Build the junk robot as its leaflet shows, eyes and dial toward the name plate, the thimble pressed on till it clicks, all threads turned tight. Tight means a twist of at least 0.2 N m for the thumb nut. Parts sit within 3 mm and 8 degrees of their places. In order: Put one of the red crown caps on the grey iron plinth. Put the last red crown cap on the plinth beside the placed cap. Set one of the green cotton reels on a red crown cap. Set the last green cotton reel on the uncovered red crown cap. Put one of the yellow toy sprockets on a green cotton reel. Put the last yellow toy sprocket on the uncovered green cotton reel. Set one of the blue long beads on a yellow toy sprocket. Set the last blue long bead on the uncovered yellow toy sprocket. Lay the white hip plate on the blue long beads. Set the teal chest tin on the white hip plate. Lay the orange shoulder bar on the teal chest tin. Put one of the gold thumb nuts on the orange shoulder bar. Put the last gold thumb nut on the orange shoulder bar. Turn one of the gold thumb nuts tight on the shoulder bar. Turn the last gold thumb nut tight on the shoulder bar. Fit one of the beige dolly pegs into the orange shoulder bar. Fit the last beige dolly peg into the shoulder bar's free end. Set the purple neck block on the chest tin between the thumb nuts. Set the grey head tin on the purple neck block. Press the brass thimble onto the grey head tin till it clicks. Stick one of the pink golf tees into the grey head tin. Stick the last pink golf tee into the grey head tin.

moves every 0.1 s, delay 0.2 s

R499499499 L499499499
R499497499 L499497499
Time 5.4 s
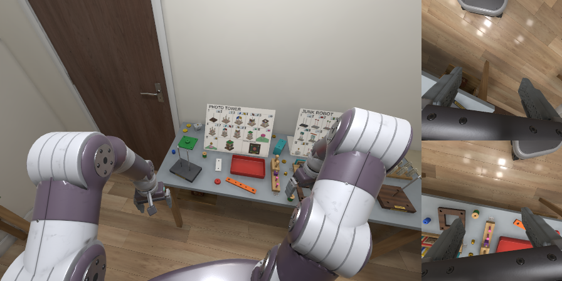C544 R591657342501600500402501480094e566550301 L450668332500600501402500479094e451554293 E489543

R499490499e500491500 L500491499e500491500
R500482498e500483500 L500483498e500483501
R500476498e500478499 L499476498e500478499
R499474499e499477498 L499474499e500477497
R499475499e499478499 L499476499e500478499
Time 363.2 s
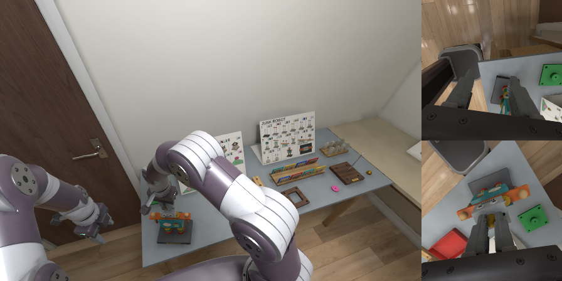C544 R459672334500600500402500520015e497565304 L408672309500600500501500600054e427555279 E483543

hold
hold
R501502500
R501503500
R501502499
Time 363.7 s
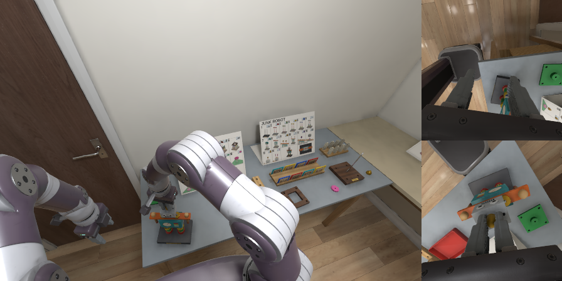C544 R459672334500600500402500520015e497565304 L408672309500600500501500600054e427555279 E483543

hold
hold
hold
R501501499500500500510
R501501499500500500509
hold
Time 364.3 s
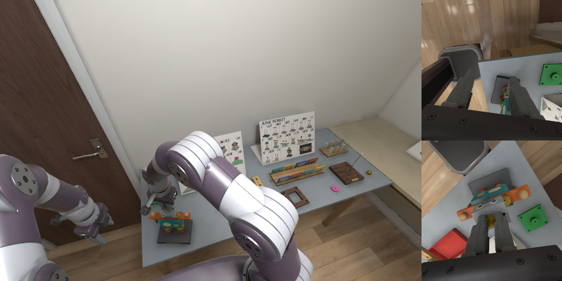C544 R459673334500600500402500520015e496566304 L408672309500600500501500600054e427555279 E483543

hold
hold
R502499499
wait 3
R501493499500500500507
R501484500
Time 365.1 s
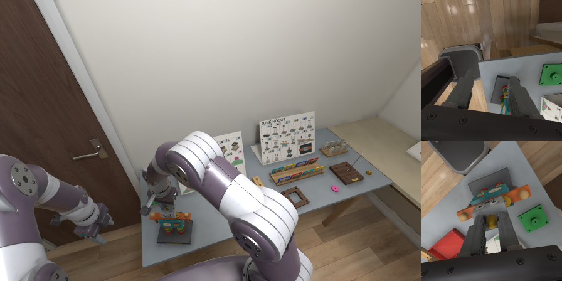C544 R459674334500600500402500520024e496566304 L408672309500600500501500600054e427555279 E483543

R504473501
R509467502
R524481508500499500500
R540501515500498500500
R547513518
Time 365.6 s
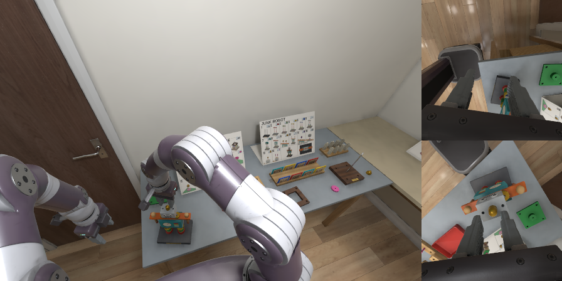C544 R461663334500600500402500520031e501560302 L408672309500600500501500600054e427555279 E483543

R548518518500498500500
R547520517
R546520516500498499500
R546521516500498499500
R545521517
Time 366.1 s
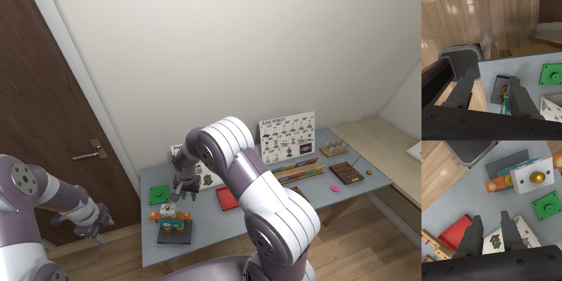C544 R483669344499600500401499517031e511559308 L408672309500600500500500600054e426555279 E483543

R545521517501498500500
R546521517
R546521517501498499500
R546521517501498499500
R545522517
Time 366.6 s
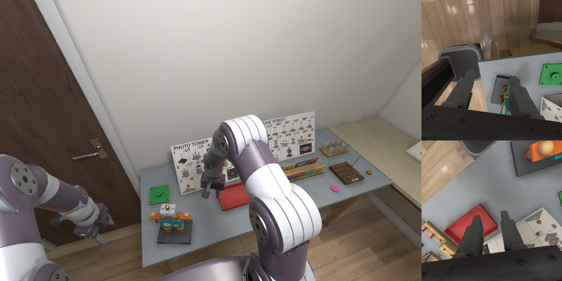C544 R507681353499600499401499513031e521565319 L408672309500600500501500600054e426555279 E483543

R545522517501498499500
R546521517
R546521517501498500500
R545522517501498500500
R545522517501498499500
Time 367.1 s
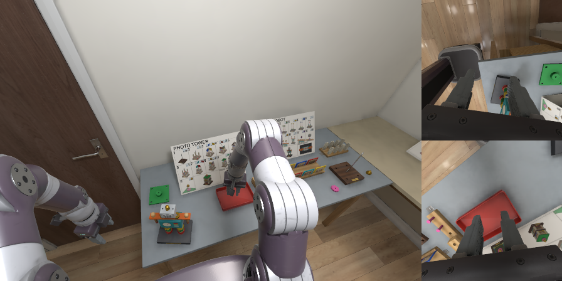C544 R532693363499600500400499510031e535575329 L408672309500600500501500600054e426555279 E483543

R545521517
R545521517500498499500
R545521517
R545522517501498499500
R545522517
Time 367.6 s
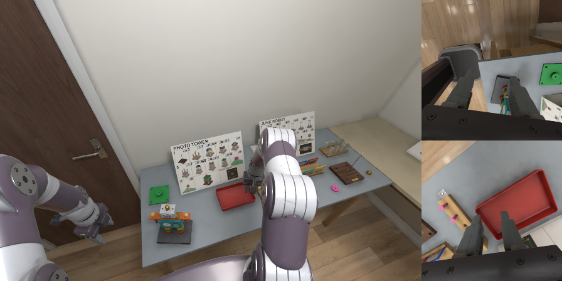C544 R556704373499600499400499506031e551588337 L408672309500600500501500600054e426555279 E483543

R544520517501498499500
R536516514
R525512509501499499500
R513506504
R504501501
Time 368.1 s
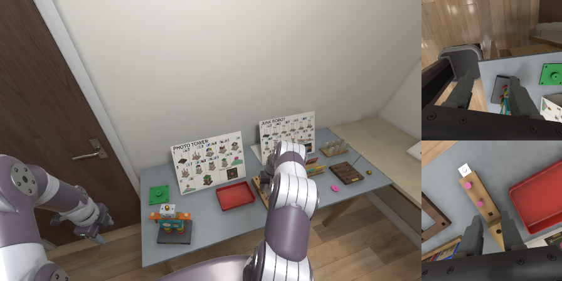C544 R578715382499600499400499503031e564605340 L407672309500600500501500600054e426555278 E483543

R500499500
hold
hold
hold
R499499499
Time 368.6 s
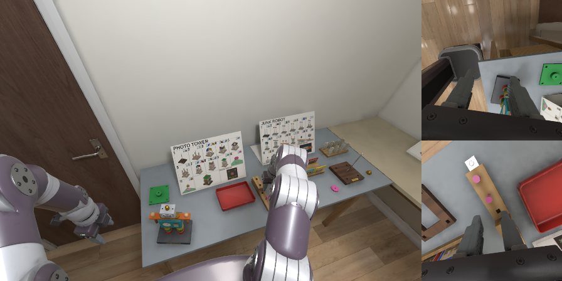C544 R582717383500600500400500503031e566608340 L408672309500600500501500600054e426555279 E483543

R498499499
hold
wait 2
R500503495
R500508491
R500511488
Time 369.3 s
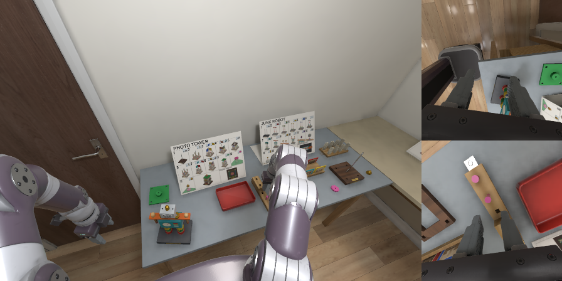C544 R581717383500600500400500503031e566608340 L408672309500600500501500600054e426555279 E483543

R500513488
R500514489
R500512492
R500509496
R500506498
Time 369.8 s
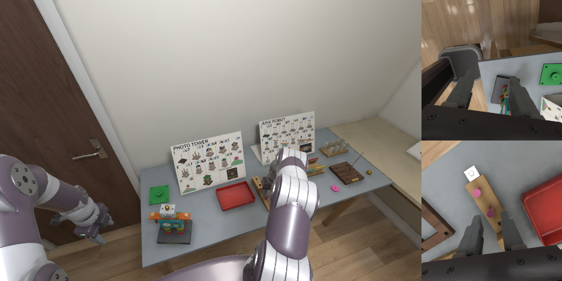C544 R582724378500600500400500503031e567611339 L407672309500600500501500600054e426555279 E483543

hold
hold
hold
hold
R499499499500500500469
hold
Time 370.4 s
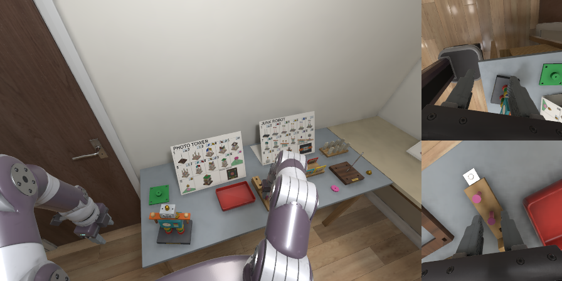C544 R582727378500600500400500503031e567614339 L407672309500600500501500600054e426555279 E483543

R500499499
hold
hold
hold
R500492499
R499484499
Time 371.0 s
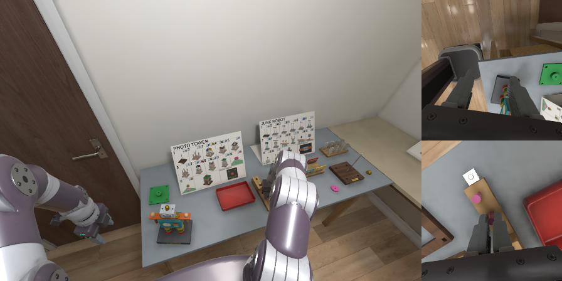C544 R582727378500600500400500503011e567614339 L408672309500600500501500600054e426555279 E483543

R497471498500501500500
R492461496500503500500
R478460491500507500500
R463466486499512501500
R456471484499515501500
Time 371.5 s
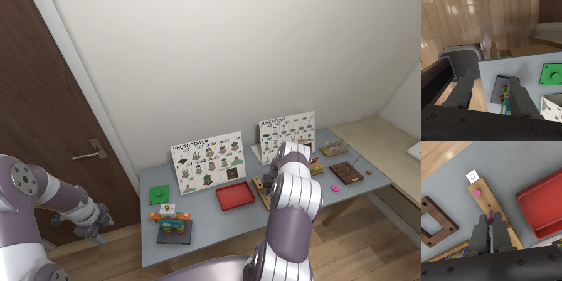C544 R579714377500600501400500506011e565603338 L407672309500600500501500600054e426555278 E483543

R453474483499515500500
R453476482499516500500
R452477482500516501500
R452478482500516501500
R452478482499516501500
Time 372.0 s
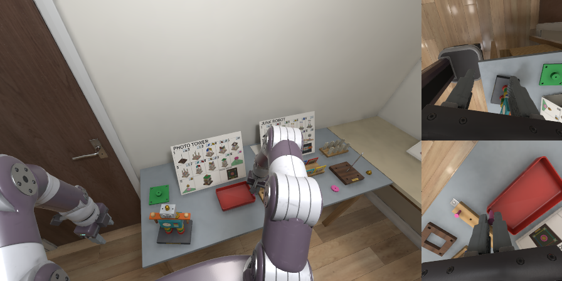C544 R556700368501600500406501533011e551584334 L408672309500600500501500600054e426555279 E483543

R453478482499516501500
R453478482499516501500
R452478483499516501500
R452478483500517500500
R453478483500517500500
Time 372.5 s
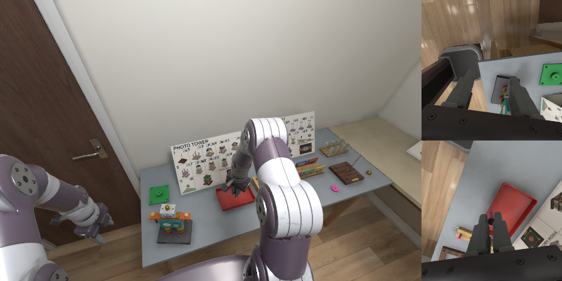C544 R530688359500600500420500559011e535571326 L408672309500600500501500600054e426555279 E483543

R453478482500516501500
R453478482499516501500
R452478483499516501500
R452478483499516501500
R453478483500516501500
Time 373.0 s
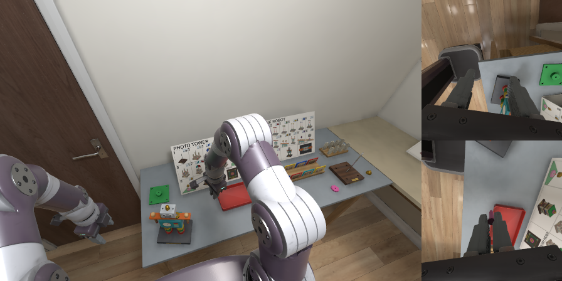C544 R505676350501600501441500581011e521562316 L408672309500600500501500600054e426555279 E483543

R453478483500516501500
R453478482499517501500
R452478483499517500500
R454479483500516500500
R462483486500512501500
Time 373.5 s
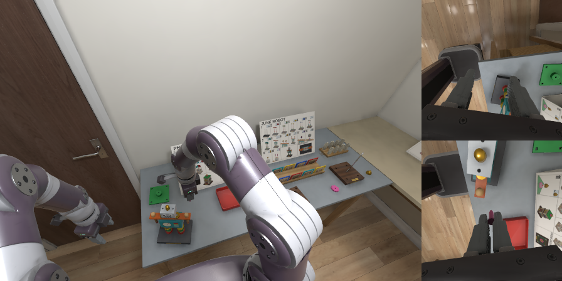C544 R479665341500600500468500595011e511557306 L408672309500600500501500600054e426555279 E483543

R473488489500509501500
R486493494
hold
hold
hold
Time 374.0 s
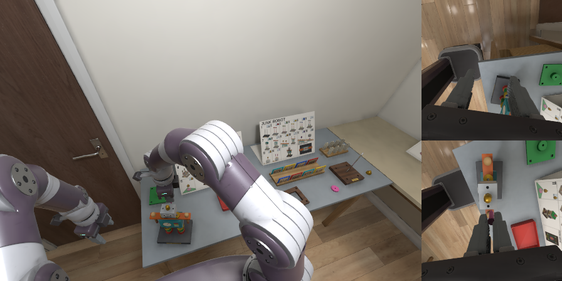C544 R464658336500600501485499599011e504556301 L408672309500600500501500600054e427555279 E483543

R501499499500501500500
R501499499
R498500499
R493502498
R487504497
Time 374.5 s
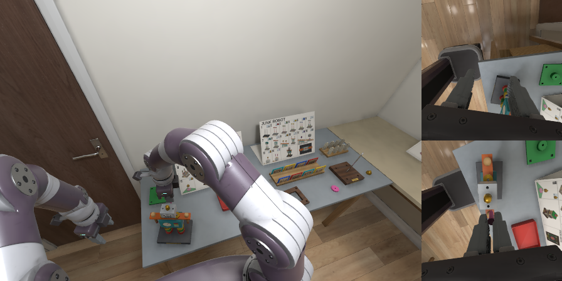C544 R464658336500600501486499599011e504556301 L408672309500600500501500600054e427555279 E483543

R482505497
R482507497
R486509497
R492509498
R497507499
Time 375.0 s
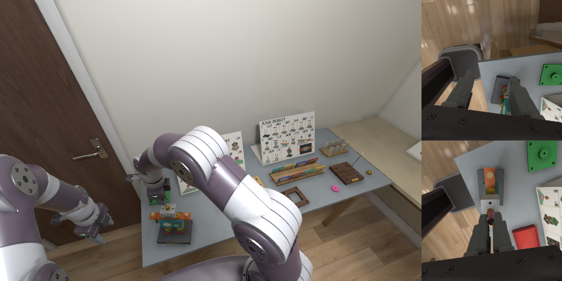C544 R456662334501600500485500599011e499560301 L408672309500600500501500600054e427555279 E483543

R500504499
hold
hold
hold
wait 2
R503499500
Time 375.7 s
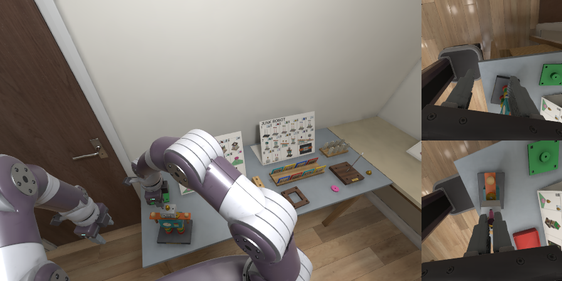C544 R454664334500600501485499599011e496563302 L408672309500600500501500600054e427555279 E483543

hold
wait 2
R502500498
R502502498
R502503499
R502504499
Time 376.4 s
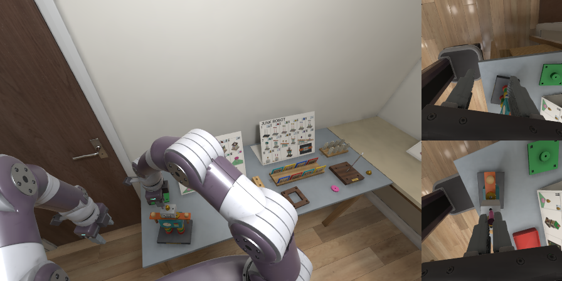C544 R454665334500600501485499599011e497563302 L408672309500600500501500600054e427555279 E483543

R502505499
R502505499
hold
hold
hold
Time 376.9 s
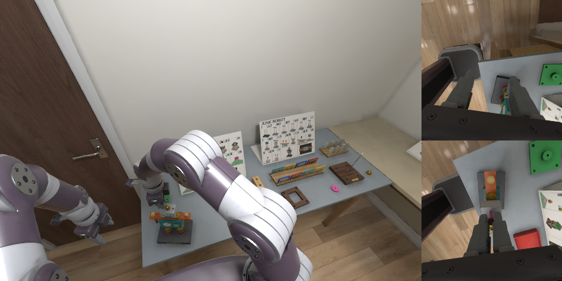C544 R455667334500600501485500599011e496564303 L408672309500600500501500600054e427555279 E483543

R501502499
R502505500
hold
hold
hold
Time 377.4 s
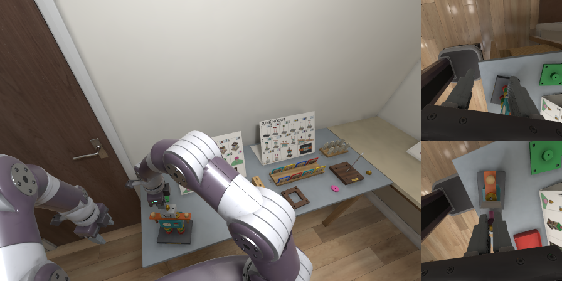C544 R455669334500600501485499599011e495565303 L408672309500600500501500600054e427555279 E483543

R502499499
R501498499
hold
hold
hold
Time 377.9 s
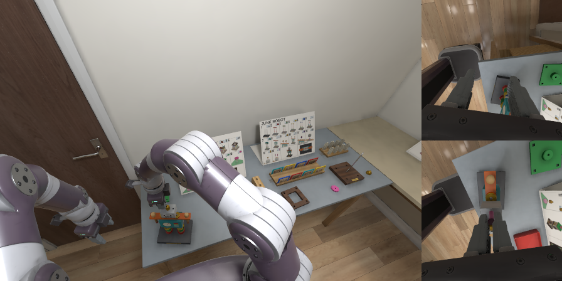C544 R455668334500600501485500599011e496564303 L408672309500600500501500600054e427555279 E483543

R502499499500500500510
R502499500500500500504
hold
R501499499
hold
hold
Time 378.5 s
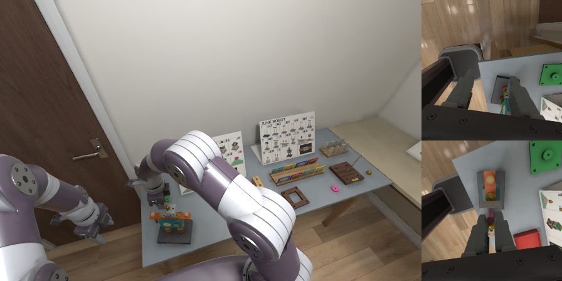C544 R455668334500600500485500599015e496564303 L408672309500600500501500600054e427555279 E483543

hold
R501492500500500500517
R503484500
R512477502500499500500
R523477505
R536491508500499500500
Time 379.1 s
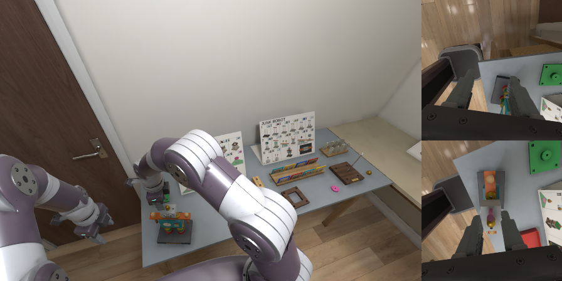C544 R455665334500600500485500599032e497563302 L408672309500600500501500600054e427555279 E483543

R546508511499498500500
R550517512
R550519512500499500500
R549520512501498500500
R549521511
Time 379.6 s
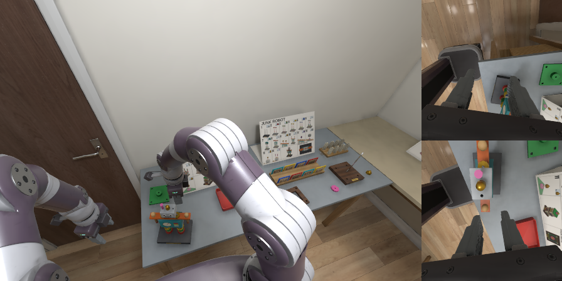C544 R474664339500600499483501599032e507557304 L408672309500600500500500600054e426555279 E483543

R549521511501498499500
R549521511500498499500
R549522511500498500500
R549522511
R548521511501498499500
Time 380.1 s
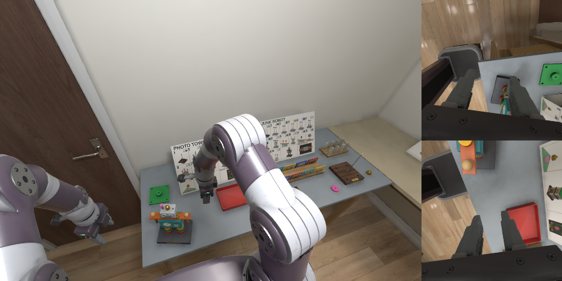C544 R500675346500600500479500598032e518560313 L408672309500600500501500600054e426555279 E483543

R548521511501498499500
R548521512501498499500
R549522512
R549522511500498499500
R548522512
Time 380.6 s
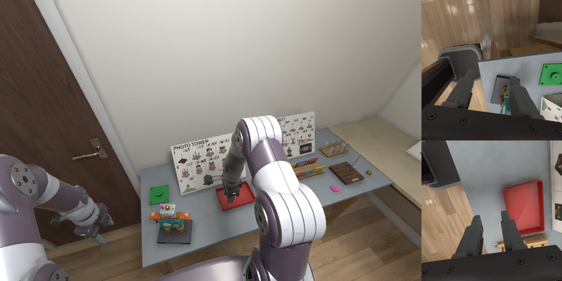C544 R526687353499600500476500597032e531568323 L408672309500600500501500600054e426555279 E483543

R548521512501498499500
R548521512
R548521512501498500500
R548522512
R548522512501498499500
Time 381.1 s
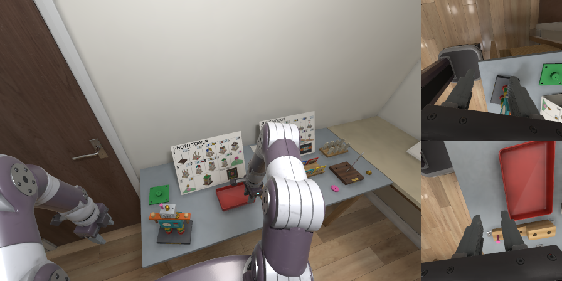C544 R551699360499600500473500596032e548579331 L408672309500600500501500600054e426555279 E483543

R548522512
R548521512501498499500
R547521511
R538517509501499499500
R527512507
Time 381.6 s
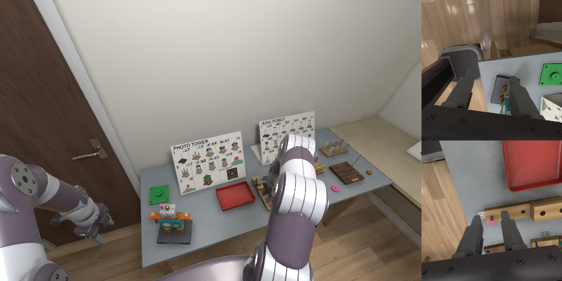C544 R577711367499600500470500595032e565594335 L408672309500600500501500600054e426555279 E483543

R515506504500499499500
hold
hold
hold
hold
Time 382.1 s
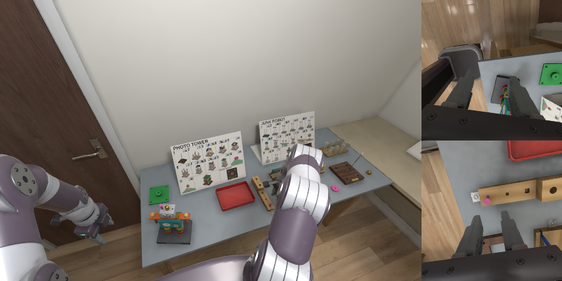C544 R590717370499600499468500595032e572602335 L407672309500600500501500600054e426555279 E483543

hold
R499499499
R498499499
hold
hold
hold
